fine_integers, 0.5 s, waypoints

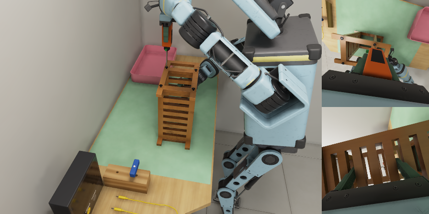R 398 -30 186, 34 94 0, 0 0 -100, 102. L 469 -23 495, 0 1 -100, 10 -100 -1, 42. Base. Camera 163 1034 992, 23 -73 -64, -95 -30 0
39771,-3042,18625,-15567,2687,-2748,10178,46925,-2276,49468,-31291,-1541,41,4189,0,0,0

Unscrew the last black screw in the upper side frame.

39687,-3017,18422,-15576,2638,-2743,6645,46900,-2242,48782,-31229,-1503,73,3300,-14,-10,-8
